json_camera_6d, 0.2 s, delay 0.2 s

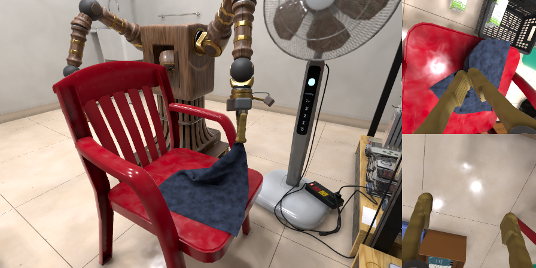R -577 -83 1066, 0 91 42, 83 23 -50, 100. L 124 14 677, 0 100 7, -2 7 -100, 0. Camera 826, 0 -91 -42
{"right": {"position": [-0.577, -0.083, 1.066], "rotation": [0.556, -0.353, 0.752, 0.831, 0.234, -0.504], "gripper": 0.100}, "left": {"position": [0.124, 0.014, 0.677], "rotation": [1.000, 0.004, -0.019, -0.019, 0.066, -0.998], "gripper": 0.000}}

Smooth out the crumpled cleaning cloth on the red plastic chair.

{"right": {"position": [-0.577, -0.084, 1.065], "rotation": [0.556, -0.352, 0.753, 0.831, 0.235, -0.504], "gripper": 0.100}, "left": {"position": [0.145, 0.035, 0.614], "rotation": [0.998, 0.011, 0.064, 0.064, -0.040, -0.997], "gripper": 0.000}}
